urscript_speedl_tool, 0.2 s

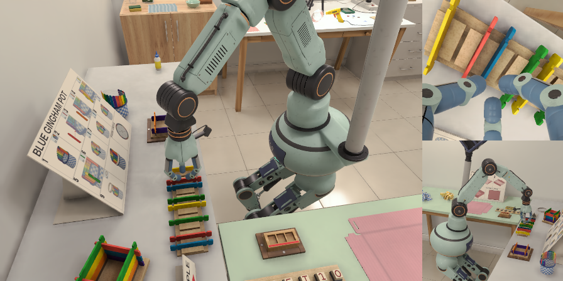R -78 589 527, -1 100 0, 17 0 -99, 15, tips 0 -16 146, 14 8 147, -13 8 146. Base. Camera 674, 0 66 75, 100 -1 0

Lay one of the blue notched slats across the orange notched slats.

speedl(in_tool([-0.001, 0.000, 0.092, 0.03, 0.03, 0.02]), a=5)
rq_move(227)
set_thumb([0.000, 0.000, 0.000])
set_index([0.000, 0.000, 0.000])
set_middle([0.000, 0.000, 0.000])
set_base([0.000, 0.000, 0.00])
